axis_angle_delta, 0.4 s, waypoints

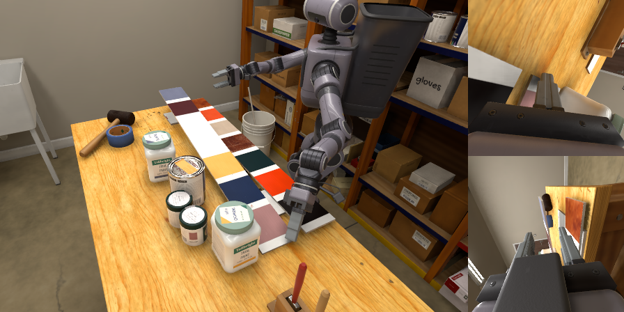R 551 173 1058, 72 67 -15, -5 -17 -98, 46. L 74 944 974, 10 70 -71, 25 67 69, 0. Camera 88 1484 1588, 22 -79 -57, -96 -28 2

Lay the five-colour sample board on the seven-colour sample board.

right position: 0.0 0.4 -0.2; rotation: 0.77 -0.18 0.61 0.5
left position: -0.2 0.5 -2.1; rotation: -0.93 0.32 0.20 2.4
